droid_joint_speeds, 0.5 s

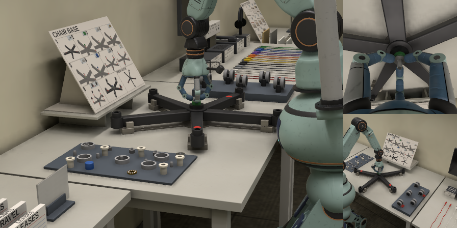R joints 16 28 121 6 24 -75, 378 -111 81, -1 1 -100, 60 80 0, 23, tips 0 -20 132, 17 9 132, -16 9 132. Torso joints 285. Base. Camera -206 1663 582, 34 -90 -28, -94 -35 -2

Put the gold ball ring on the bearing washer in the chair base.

[0.00, -0.07, 0.01, -0.01, 0.07, 0.02, 0.77, 0.000, -0.002, 0.000, 0.003, 0.004, 0.000, -0.006, 0.003, 0.002, 0.000, 0.000, 0.000, 0.000]
